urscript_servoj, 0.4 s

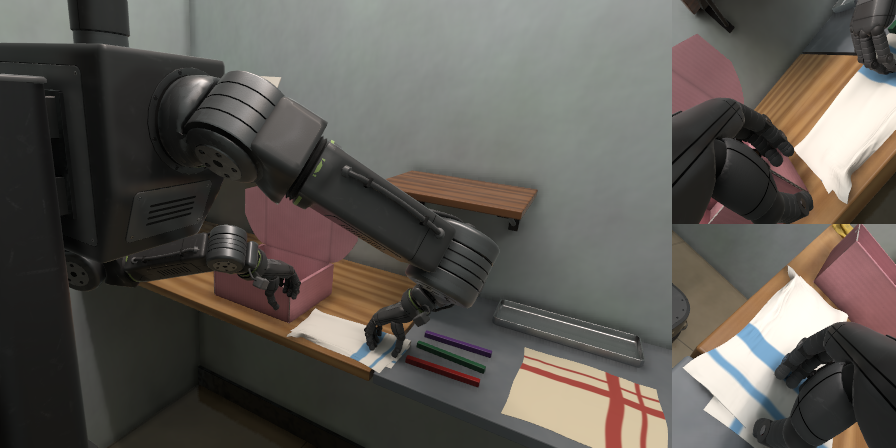R joints 43 49 -72 70 110 -56 -91, 463 -261 13, 0 0 -100, -1 100 0, 37, tips 13 14 104, 17 64 105, 3 64 105, -10 65 102, -23 66 92. L joints 12 11 -67 114 -29 -80 55, 376 -59 101, 26 0 -97, -94 22 -26, 33, tips 13 -17 104, 18 -62 105, 3 -62 105, -11 -62 102, -23 -64 92. Torso joints 824. Base. Camera -299 -541 528, 84 46 -29, 50 -86 7
servoj([0.7561, 0.8635, -1.2510, 1.2275, 1.9185, -0.9859, -1.5885]) # right
rq_move(138) # right
set_thumb([0.013, 0.014, 0.104]) # right
set_index([0.017, 0.064, 0.105]) # right
set_middle([0.003, 0.064, 0.105]) # right
set_ring([-0.010, 0.065, 0.102]) # right
set_little([-0.023, 0.066, 0.092]) # right
servoj([0.2050, 0.1997, -1.1747, 1.9906, -0.5056, -1.4048, 0.9560]) # left
rq_move(152) # left
set_thumb([0.013, -0.017, 0.104]) # left
set_index([0.018, -0.062, 0.105]) # left
set_middle([0.003, -0.062, 0.105]) # left
set_ring([-0.011, -0.062, 0.102]) # left
set_little([-0.023, -0.064, 0.092]) # left
set_torso([0.824])
set_base([0.000, 0.000, 0.0000])

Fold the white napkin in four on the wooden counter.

servoj([0.7533, 0.8578, -1.2510, 1.2186, 1.9177, -0.9839, -1.5933]) # right
rq_move(157) # right
set_thumb([0.013, 0.018, 0.105]) # right
set_index([0.017, 0.061, 0.105]) # right
set_middle([0.003, 0.060, 0.105]) # right
set_ring([-0.010, 0.061, 0.102]) # right
set_little([-0.023, 0.062, 0.092]) # right
servoj([0.2058, 0.1989, -1.1742, 1.9896, -0.5044, -1.4049, 0.9554]) # left
set_thumb([0.013, -0.016, 0.104]) # left
set_index([0.017, -0.063, 0.105]) # left
set_ring([-0.011, -0.063, 0.103]) # left
set_little([-0.024, -0.063, 0.092]) # left
